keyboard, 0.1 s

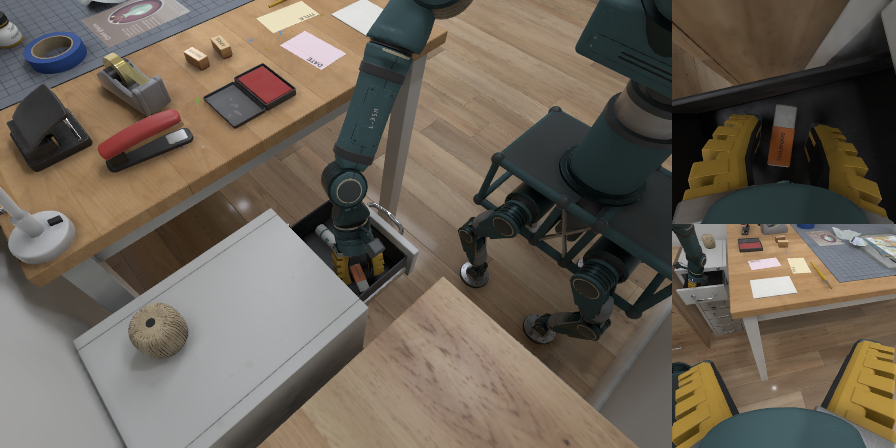R 392 329 1098, -80 46 -38, -50 -18 85, 87. L 38 714 356, 16 88 -44, -94 0 -33, 41. Camera 1260, -1 83 55, 100 1 0

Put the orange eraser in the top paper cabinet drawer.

L> r19 x1
